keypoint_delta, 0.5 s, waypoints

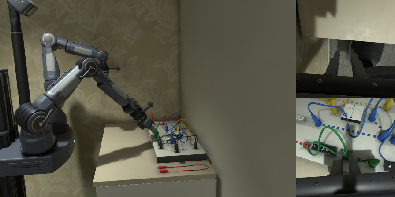R 25 505 1526, 58 76 28, 43 1 -90, 11. L -271 303 1711, 1 100 0, 9 0 -100, 25. Base. Camera 1371, -1 20 98, 100 3 0

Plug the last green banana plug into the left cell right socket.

R500516496499506484490505504 L500500500 B500500500
